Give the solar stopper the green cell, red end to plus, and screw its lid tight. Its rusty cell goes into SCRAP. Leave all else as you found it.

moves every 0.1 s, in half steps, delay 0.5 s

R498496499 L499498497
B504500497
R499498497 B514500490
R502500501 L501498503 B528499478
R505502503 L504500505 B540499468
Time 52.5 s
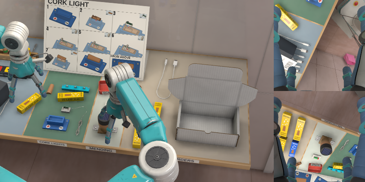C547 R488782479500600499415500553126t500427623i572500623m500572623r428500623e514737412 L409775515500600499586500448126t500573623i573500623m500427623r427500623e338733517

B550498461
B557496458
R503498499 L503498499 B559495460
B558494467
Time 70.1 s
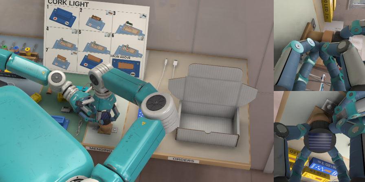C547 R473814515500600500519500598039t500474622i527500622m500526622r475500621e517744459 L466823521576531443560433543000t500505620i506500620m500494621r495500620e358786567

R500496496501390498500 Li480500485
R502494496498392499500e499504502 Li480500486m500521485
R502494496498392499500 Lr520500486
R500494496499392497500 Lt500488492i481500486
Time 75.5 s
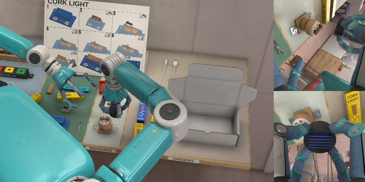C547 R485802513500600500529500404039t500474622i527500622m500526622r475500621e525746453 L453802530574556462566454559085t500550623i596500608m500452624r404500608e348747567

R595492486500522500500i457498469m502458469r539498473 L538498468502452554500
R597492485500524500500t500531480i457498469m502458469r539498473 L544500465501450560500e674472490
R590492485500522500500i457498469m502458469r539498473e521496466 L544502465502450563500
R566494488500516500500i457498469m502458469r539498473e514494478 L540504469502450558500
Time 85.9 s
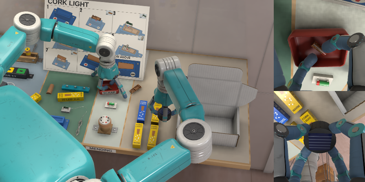C547 R525800508500600500497500400039t500474621i527500622m500526622r475500621e539746437 L473828567500600500566500575015t500514611i589500614m500486611r412500614e402757570

Ri457498467m503459469r538497475 L504448447500460500500i502500498
Ri457497467m503459469r538497475 L506462423500440500500i502500498
Ri456497467m503459469r538497475 L506476410500430500500
Ri456497467m503459469r538497475 L505488425498442499500
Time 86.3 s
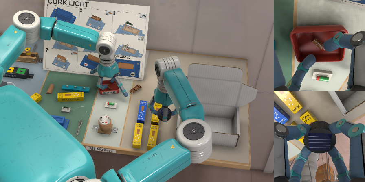C547 R525800508500600500497500400039t500474621i527500622m500526622r474500621e539746437 L473823566500600500566500576022t500518611i594500611m500482611r408500612e402753570

Ri456497467m503459469r538497475 L503494449498460499500i504500496
Ri456497467m503459469r538497475 L500496475500478500500
Ri456497467m503459469r538497475
Ri456497467m503459469r538497475
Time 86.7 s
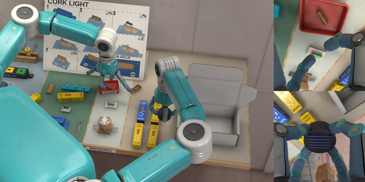C547 R525800508500600500497500400039t500474621i527500622m500526622r474500621e539746437 L474813554500600501536499593023t500518611i592500612m500482611r408500612e405747568

Ri456497467m503459469r538497475
Ri456497467m503459470r538497476 L498500499
Ri456497467m503459470r538497476 L499506497
Ri456497466m503459469r538497475 L501516498500502500500
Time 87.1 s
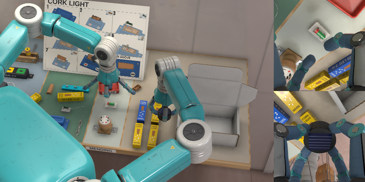C547 R525800508500600500497500400039t500474621i527500622m500526622r474500621e539746437 L475812544500600501511499599023t500518611i592500612m500482611r408500612e407746567

Ri456497466m503459469r538497475 L503534499
Ri456497467m503459470r538497476 L504548497500504500500
Ri456497467m503459470r538497476 L502548496
Ri456497466m503459469r538497475 L502544496500502500500
Ri456497466m503459469r538497475 L501534498
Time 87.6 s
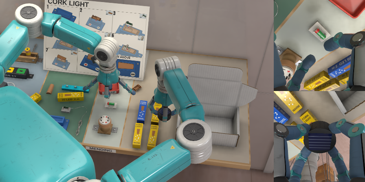C547 R525800508500600500497500400039t500474621i527500622m500526622r474500621e539746437 L475814544500600500511500599023t500518611i592500612m500482611r408500612e408747567

Ri456497467m503459470r538497476 L498526499
Ri456497467m503459470r538497476 L498516499
Ri456497467m503459470r538497476 L499510497
Ri456497466m503459469r538497475
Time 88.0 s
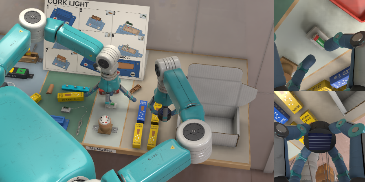C547 R525800508500600500497500400039t500474621i527500622m500526622r474500621e539746437 L476824544500600500514500599023t500518611i592500612m500482611r408500612e410753567

Ri456497466m503459469r538497475
Ri456497467m503459470r538497476
Ri456497467m503459470r538497476
Ri456497467m503459470r538497476
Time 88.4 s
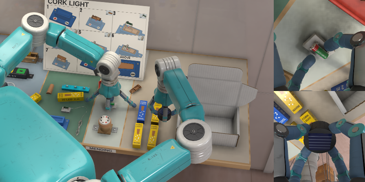C547 R525800508500600500497500400039t500474621i527500622m500526622r474500621e539746437 L476830544500600500514500599023t500518611i592500612m500482611r408500612e410756567

Ri456497466m503459469r538497475
Ri456497466m503459469r538497475
Ri456497467m503459470r538497476 L498496499
Ri456497467m503459470r538497476
Ri456497467m503459470r538497476
Ri456497466m503459469r538497475
Ri456497466m503459469r538497475
Ri456497467m503459470r538497476 Lt500495500m500504500r496500496
Ri456497467m503459470r538497476
Ri456497467m503459470r538497476 Lm500505500
Ri456497467m503459470r538497476 Lt500496500m500505500
Ri456497467m503459470r538497476 Lt500496500m500505500
Ri456497467m503459470r538497476 Lt500496500m500505500
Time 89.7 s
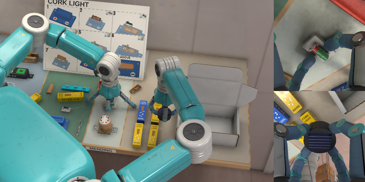C547 R525800508500600500497500400039t500474621i527500622m500526622r474500621e539746437 L476830544500600500514500599021t500517611i592500612m500483611r408500612e410756567

Ri456497467m503459470r538497476 Lt500496500m500505500
Ri456497467m504459470r538497476 Lt500499499m500502498
Ri456497467m504459470r538497476 Lt500497497i502500498m500505495r498500498
Ri456497467m504459470r538497476 Lt500495495i499500501m500509492r501500501
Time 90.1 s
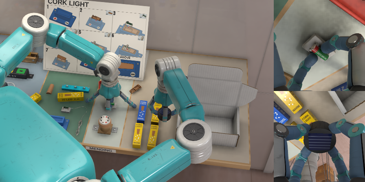C547 R525800508500600500497500400039t500474621i527500622m500526622r474500621e539746437 L476830544500600500514500599009t500511611i592500612m500488611r408500612e410756567

Ri456497467m504459470r538497476 Li497500503m500509494r503500503
Ri456497467m504459470r538497476 Li496500503r504500503
Ri456497467m504459470r538497476 Lt500495497i496500503r504500503
Ri456497467m504459470r538497476 Li496500503r504500503
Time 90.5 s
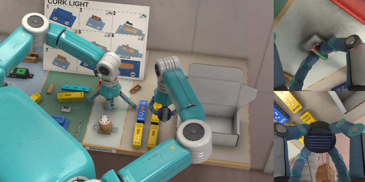C547 R525800508500600500497500400039t500474621i527500622m500526622r474500621e539746437 L476830544500600500514500599006t500510611i592500612m500490611r408500612e410756567

Ri456497467m504459470r538497476
Ri456497467m504459470r538497476
Ri456497467m504459470r538497476 L498494499
Ri456497467m504459470r538497476 L498490499
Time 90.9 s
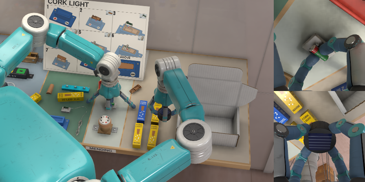C547 R525800508500600500497500400039t500474621i527500622m500526622r474500621e539746437 L476830544500600500514500599005t500509610i588500615m500491610r412500615e410756567

Ri456497467m504459470r538497476 L500480500
Ri456497467m504459470r538497476 L500464500500502500500
Ri456497467m504459470r538497476 L499446497500512500500
Ri456497467m504459470r538497476 L497430496500528500500
Ri456497467m504459470r538496476 L497426494500550500500
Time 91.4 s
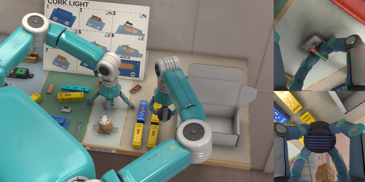C547 R525800508500600500497500400039t500474621i527500622m500526622r474500621e539746437 L476830544500600500514500599005t500509610i585500618m500491610r415500618e410756567

Ri456497467m504459470r538496476 L498434487500576500500e497464496
Ri456497467m504459470r538496476 L495452479500594500500
Ri456497467m504459470r538496476 L494472469500602500500
Ri456497467m504459470r538496476 L492488464501606503500
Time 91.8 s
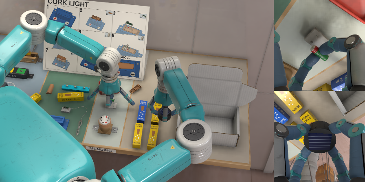C547 R525800508500600500497500400039t500474621i527500622m500526622r474500621e539746437 L476821544500600500520500598005t500509610i585500618m500491610r415500618e409750567

Ri456497467m504459470r538496476 L494492460502606501500
Ri456497467m504459470r538496476 L494494458500606500500
Ri456497467m504459470r538496476 L491494458500606500500
Ri456497467m504459470r538496476 L493494459500606500500
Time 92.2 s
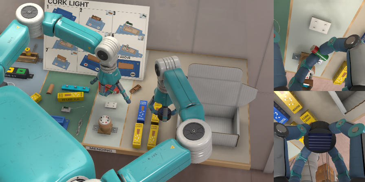C547 R525800508500600500497500400039t500474621i527500622m500526622r474500621e539746437 L475809540500600500571500570005t500509610i585500618m500491610r415500618e408745566

Ri456497467m504459470r538496476 L493496459500604500500
Ri456497467m504459470r538496476 L493496459500604500500e516500491
Ri456497467m504459470r538496476 L493494459500606500500e516498491
Ri456497467m504459470r538496476 L494492460500604500500
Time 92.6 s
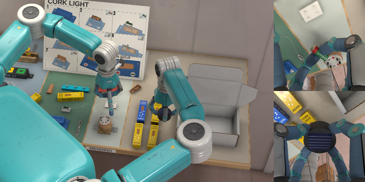C547 R525800508500600500497500400039t500474621i527500622m500526622r474500621e539746437 L474808532500600500600500498005t500509610i585500618m500491610r415500618e411746565

Ri456497467m504459470r538496476 L493494462500600500500
Ri456497466m504459470r538496476 L492496468502584501500
Ri456497466m504459470r538496476 L495496477502560501500
Ri456497466m504459470r538496476 L498496487500534500500
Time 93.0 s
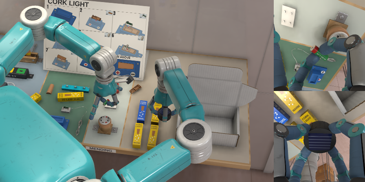C547 R525800508500600500497500400039t500474621i527500622m500526622r474500621e539746437 L473807524500600500569500428005t500509610i585500618m500491610r415500618e414747564

Ri456497467m504459470r538496476 L498496495500514500500t500494496m500507496
Ri456497467m504459470r538496476
Ri456497466m504459470r538496476
Ri456497466m504459470r538496476 L498498499500500500500
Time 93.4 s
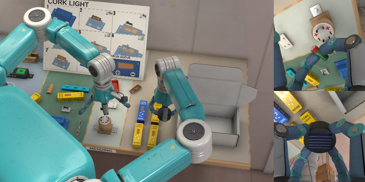C547 R525800508500600500497500400039t500474621i527500622m500526622r474500621e539746437 L472807516500600500508500400005t500509610i585500618m500491610r415500618e417747562

Ri456497466m504459470r538496476
Ri456497466m504459470r538496476 L498500499
Ri456497466m504459470r538496476 L498508499
Ri456497466m504459470r538496476 L498518499500498500500
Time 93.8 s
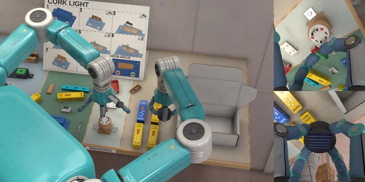C547 R525800508500600500497500400039t500474621i527500622m500526622r474500621e539746437 L472806515500600500498500400005t500509610i585500618m500491611r415500618e417747562

Ri456497466m504459470r537496476 L498530499
Ri456497466m504459470r537496476 L500534500500498500500
Ri456497466m504459470r537496476 L500530500500498500500
Ri456497466m504459470r537496476 L498524499
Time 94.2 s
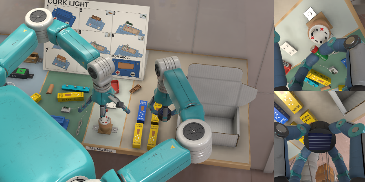C547 R525800508500600500497500400039t500474621i527500622m500526622r474500621e539746437 L472807515500600500498500400005t500509610i585500618m500491611r415500618e417748562

Ri456497466m504459470r537496476 L498518499
Ri456497466m504459470r537496476 L497512501
Ri456497466m504459470r537496476 L497508501
Ri456497466m504459470r537496476 L498504499t500497498m500505497
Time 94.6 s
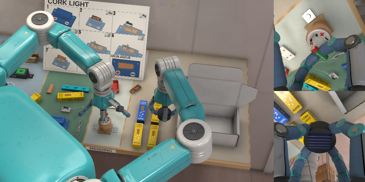C547 R525800508500600500497500400039t500474621i527500622m500526622r474500621e539746437 L472814515500600500499500400005t500509610i585500618m500491611r415500618e418752562

Ri456497466m504459470r537496476 Lt500499500m500501500
Ri456497466m504459470r537496476 Lt500501500m500499500
Ri456497466m504459470r537496476 Lt500503500m500497500
Ri456497466m504459470r537496476 Lt500504500m500496500
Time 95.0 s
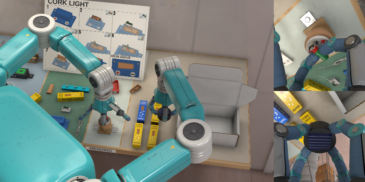C547 R525800508500600500497500400039t500474621i527500622m500526622r474500621e539746437 L471818516500600500499500400005t500509610i585500618m500491611r415500618e418754563

Ri456497466m504459470r537496476 Lt500506500i503500498m500494500r497500498
Ri456497466m504459470r537496476 Li505500496r495500496
Ri456497466m504459470r537496476 Li507500494r493500494
Ri456497466m504459470r537496476 Li506500495r494500495
